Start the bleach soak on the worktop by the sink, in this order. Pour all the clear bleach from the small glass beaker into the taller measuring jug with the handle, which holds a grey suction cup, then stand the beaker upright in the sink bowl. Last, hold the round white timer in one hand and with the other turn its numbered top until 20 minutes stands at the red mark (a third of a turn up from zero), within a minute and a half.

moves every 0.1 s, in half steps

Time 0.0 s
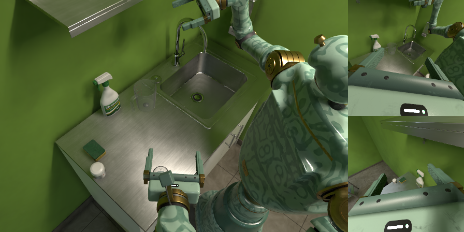C554 R509618443407530477473491596110e588665478 L506640324504525597600501495110e552674245

hold
R500502500 L500502500
R500508500e500508500 L500508500e502502492
R502516499e501516502 L500518500e502508485
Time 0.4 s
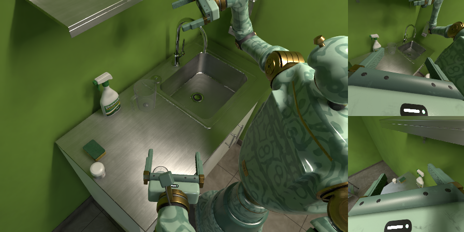C554 R508620443407530477473491596110e588666478 L506642324504525597600501495110e552675245

R502526499e501526502 L502526499e501518486
R500534500e500534500 L502532499e500526488
R500540500e500540500 L500540500e500532488
R500548500e499548498 L500548500e502538487
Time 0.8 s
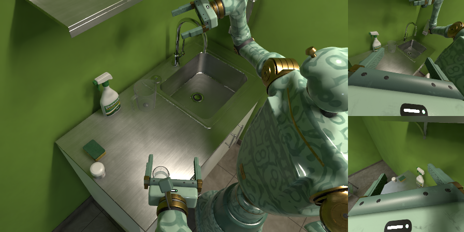C554 R508628443407530477473491596110e589673478 L506650324504526597600501496110e552680242

R500554500e500556496 L502556499e504544488
R500548500e499548498 L500548500e501540490
R500544500e497544499 L500544500e498538492
R500542500e497542499 L500542500e497540495
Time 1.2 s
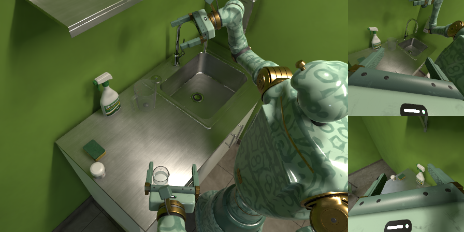C554 R508639443407530477473491596110e588684477 L506661324504526597600501496110e552689240

R500540500e497542499 L500542500e499540494
R500538500e496538500 L502538499e497538495
R502542499e496542500 L502540499e497540495
R502544499e496544500 L500542500e496540493
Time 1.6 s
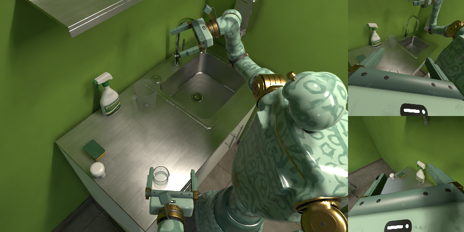C554 R508648443407530477473491596110e588694477 L506670324504525597600501496110e552698238

R500544500e495544499 L500544500e496542493
R500542500e494542501 L500542500e497542495
R500542500e495542499 L502542499e495542496
R500544500e495544499 L502544499e497542495
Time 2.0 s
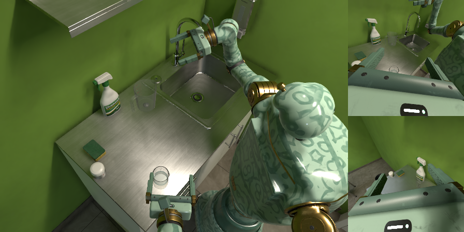C554 R508658443407530477473491596110e587704477 L506680324504526597600501496110e551707237

R500540500e493542500 L500540500e496540493
R500540500e493542500 L500540500e494540494
R500542500e493542500 L500542500e494542494
R500544500e495546499 L502544499e496544493
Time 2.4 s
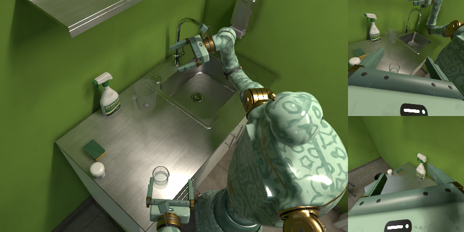C554 R508667443407530477473491596110e586714477 L505689324504526597600501496110e550717235

R502544499e493544500 L502542499e494544494
R502542499e493544500 L500542500e494542494
R500542500e492544498 L500542500e494542494
R500540500e490542499 L502540499e493540493
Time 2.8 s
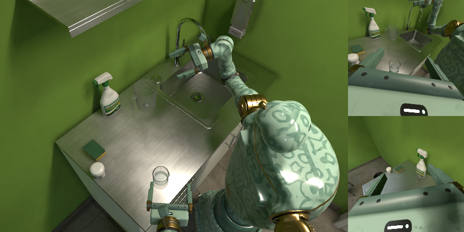C554 R508677443407530477473491596110e584724476 L505699324504526597600501496110e549726234

R502540499e491542501 L503540501e493542493
R502542499e493544500 L503542501e493544493
R501540502e491542501 L502540499e493542493
R503532501e488536503 L502532499e489538493
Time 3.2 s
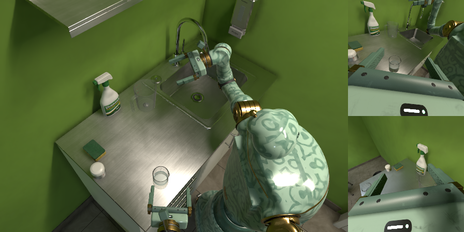C554 R508685443407530477473491596110e583734476 L506708324504526597600501496110e547736232

R503524501e490526504 L502522499e489528493
R503514501e494516501 L503512501e494514494
Le501504497
L503502501
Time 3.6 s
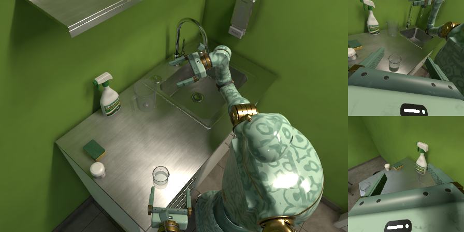C554 R509688443407529477473491596110e581738477 L506710324504526597600501496110e546739231

hold
hold
hold
R494502490498494501500 L502500499
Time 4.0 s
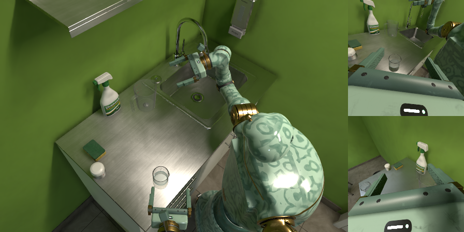C554 R508688443407530476473491596110e581738476 L506710324504526597600501496110e546739231

R488504480498484501500
R481506469497476502500
R477506462496470500500
R474508457496466500500
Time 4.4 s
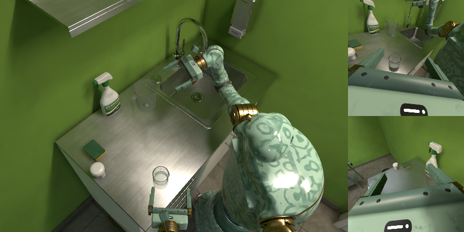C554 R504689436414528458455494589110e579739476 L506710324504526597600501496110e546739231

R471510452497464502500
R473512451497464502500
R476514449496462500500
R477518446497462499500
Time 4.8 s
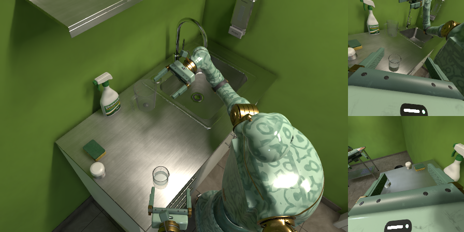C554 R497692425429527435432496573110e575738475 L506710324504526597600501496110e546739231

R478520445498464501500
R481524441500464500500
R484530439501462497500
R488536437502462496500
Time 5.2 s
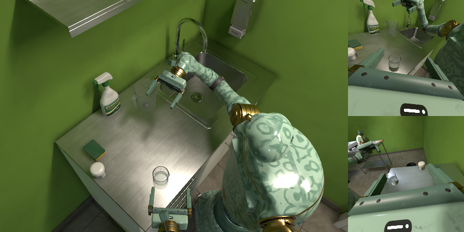C554 R493698412450528418414497551110e569735476 L506710324504526597600501496110e546739231

R489542432505464497500
R495552426509466495500
R501562422515468493500
R509570422517472494500e451508481
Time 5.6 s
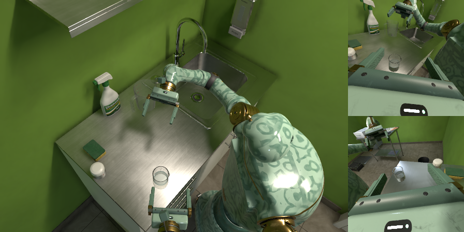C554 R492711396473536411404497528110e561730475 L506710324504526597600501496110e546739231

R517576424521478492500e452518475
R525578429524486493500
R529578433526492493500
R532576441526496493500
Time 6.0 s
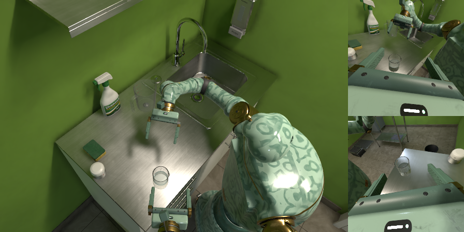C554 R497728380484553417402499518110e552733470 L506710324504526597600501496110e546739231

R531568451525500494500
R526552466518502496500
R520536476514502496500
R512518488
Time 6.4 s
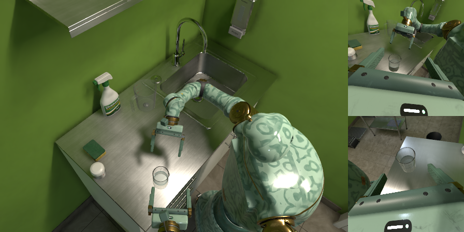C554 R501739373485564425402500519110e548735467 L506710324504526597600501496110e546739231

R505506497503500501500
hold
hold
R496508490
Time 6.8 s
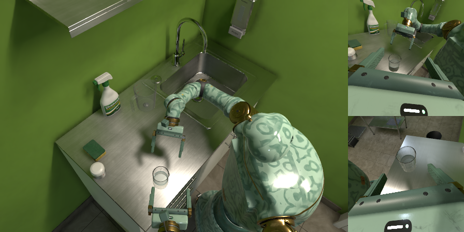C554 R502739373485564425402500519110e548735467 L506710324504526597600501496110e546739231

R494518478
R492528467
R489534462500500500497
R488538458
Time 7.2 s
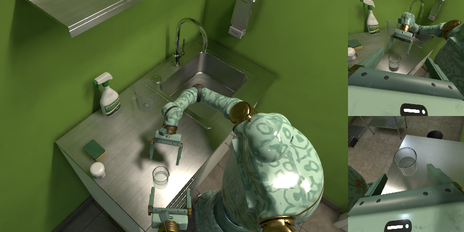C554 R499746365486564425402500519107e544739463 L506710324504526597600501496110e546739231

R489540455500500500496
R492540456
R493536458500502500497
R494532464
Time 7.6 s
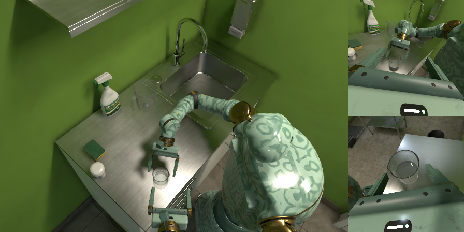C554 R497755356485565425402500519100e540745456 L506710324504526597600501496110e546739231

R496528470500500500500
R496524474
R497518480
R500510488
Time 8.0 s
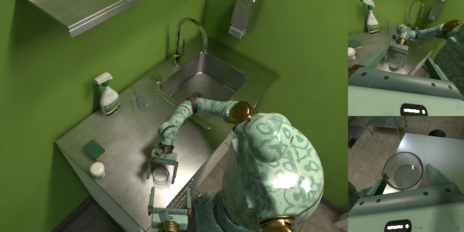C554 R496760351486565425402500519100e538749451 L506710324504526597600501496110e546739231

R501502497500500500497
R501498502500500500497
hold
hold
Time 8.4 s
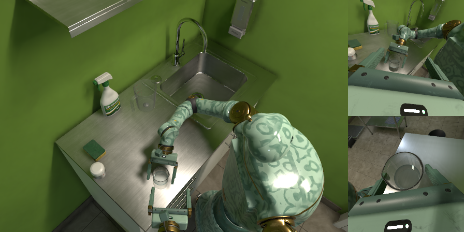C554 R496760351486565425402500519097e538749451 L506710324504526597600501496110e546739231

hold
R500500500500500500460
R500500500500500500460
R502498499500500500460
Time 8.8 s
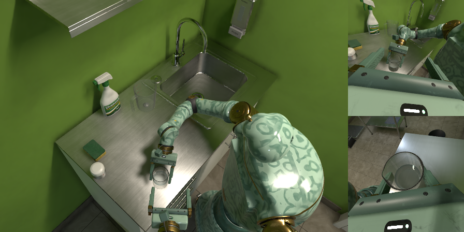C554 R496760351486565425402500519072e538749451 L506710324504526597600501496110e546739231

R502498499500500500490
R501490502500502500490
R500476504500502500490
R499458505500504500500
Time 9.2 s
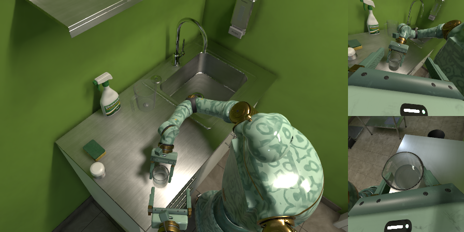C554 R496757351485565425402501520072e537748451 L506710324504526597600501496110e546740231

R500442507499504498500
R501430509499506498500
R498416513499508498500
R498406513501510497500
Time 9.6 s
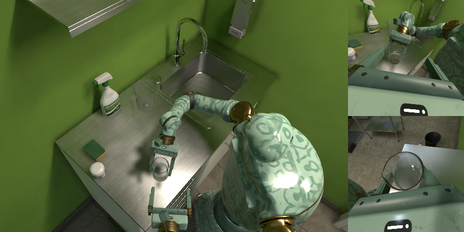C554 R495740354482565426403502526072e533741451 L506710324504526597600501496110e546740231

R498402513501510497500
R498404515499510498500e473454493
R496404524498514497500
R496410535499520494500
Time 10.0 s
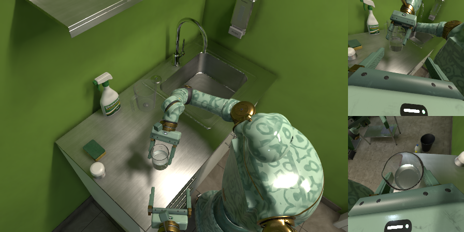C554 R495719358476565428407505535072e527730451 L506710324504526597600501496110e546739231

R494418548500526493500
R493436561499532491500
R491456566498534489500
R492474571498534489500
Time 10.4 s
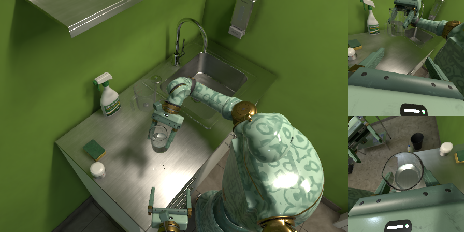C554 R493707371465567434418513556072e529720457 L506710324504526597600501496110e546739231

R492488571499534491500
R492498571499536491500
R492504571501536490500
R493508572500534488500
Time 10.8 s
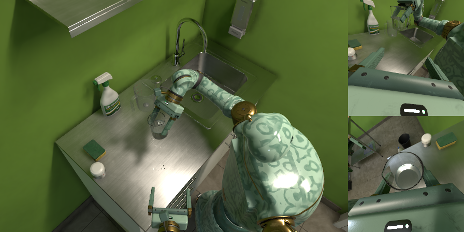C554 R491707387454569445437518576072e538717465 L506710324504526597600501496110e546739231

R494512574498534489500e546500533
R494512574499534491500
R493512572501536490500
R494512574500536488500
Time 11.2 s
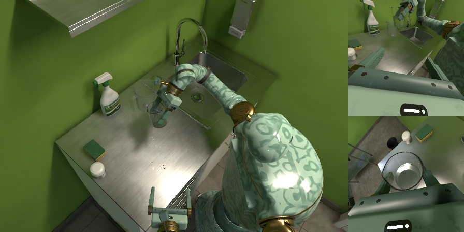C554 R489710403446573457461523589072e548716473 L506710324504526597600501496110e546740231

R495512573498534489500
R494512574498534489500
R494512574501536490500
R495512573501536490500
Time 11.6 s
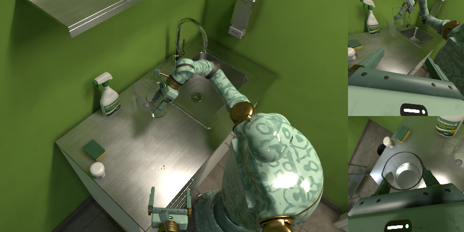C554 R488713420443577472487526596072e559713478 L506710324504526597600501496110e546740231

R498512574498534489500
R498512574498534489500
R497512572501534490500
R497512565499532491500
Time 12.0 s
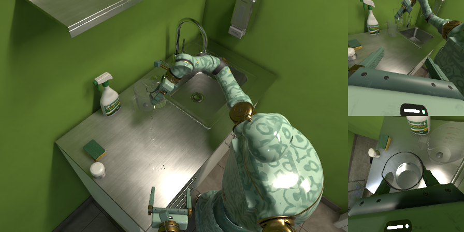C554 R487716436443581486514527595072e567709480 L506710324504526597600501496110e546740231

R498510558500528493500
R500506547500522493500
R500504535500516496500
R500502523501512497500
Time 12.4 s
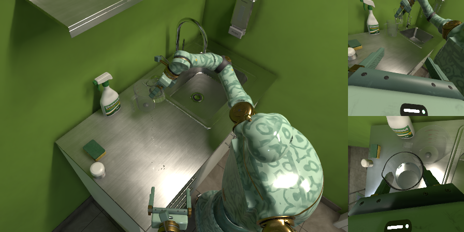C554 R487718445445584494530526592072e571707481 L506710324504526597600501496110e546740231

hold
R503498501
hold
hold
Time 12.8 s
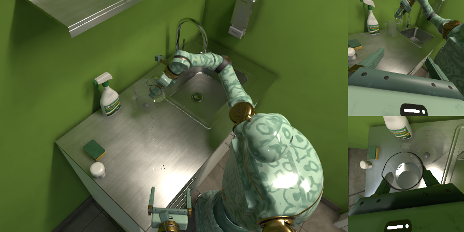C554 R487718446446584495531526591072e571706481 L506710324504526597600501496110e546740231

hold
hold
R502496499
hold
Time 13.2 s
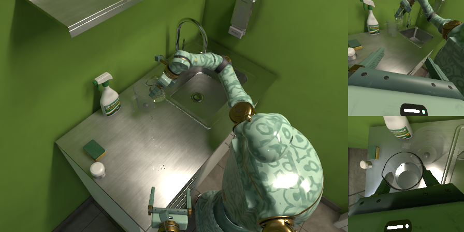C554 R487718446446584495531526591072e571707481 L506710324504526597600501496110e546740231

hold
hold
R500502500492500495500
R499506498485502491500
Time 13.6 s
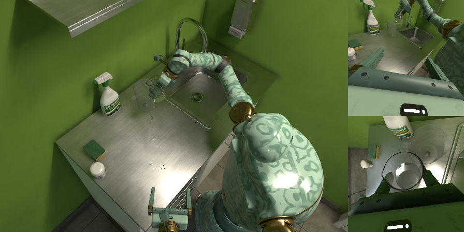C554 R487719446448585491532529590072e571707481 L506710324504526597600501496110e546740231

R497510499480504486500
R495510499476506484500
R495510499473508483500
R496510500472508482500
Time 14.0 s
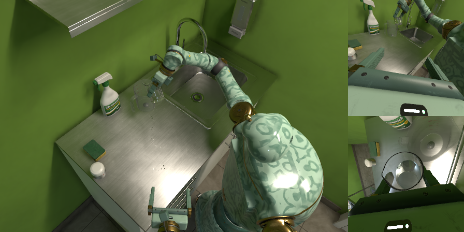C554 R485721445458588477541541582072e567710480 L506710324504526597600501496110e546740231

R496508500472506482500
R496506500473506483500
R496504500476506484500
R497502499477506486500
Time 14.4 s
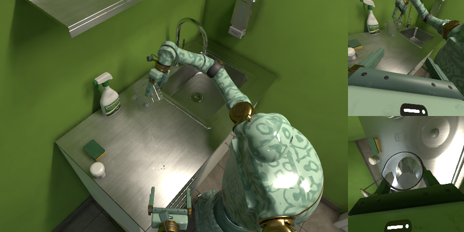C554 R484723446467586462550550571072e563712479 L506710324504526597600501496110e546740231

R497500499479506489500
R499498498482504490500
R499498498482504490500
R499496498482504490500
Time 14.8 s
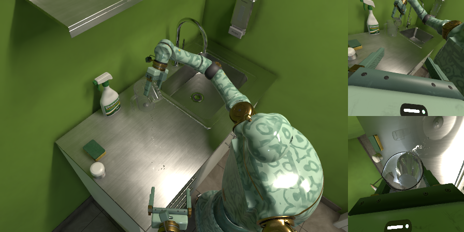C554 R483723445473582450556556561072e561714478 L506710324504526597600501496110e546740231

R499496498482504490500
R499496498483504492500
R498496501483504492500
R498496501483504492500
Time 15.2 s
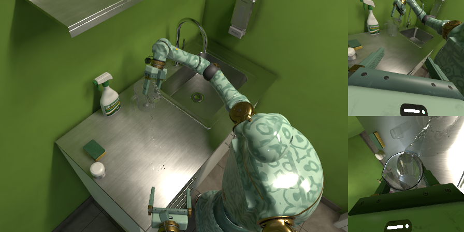C554 R483723445477577440562559552072e559716477 L506710324504526597600501496110e546740231

R498496501486504492500
R498496501486504492500
R498496501484502493500
R498496501484502493500
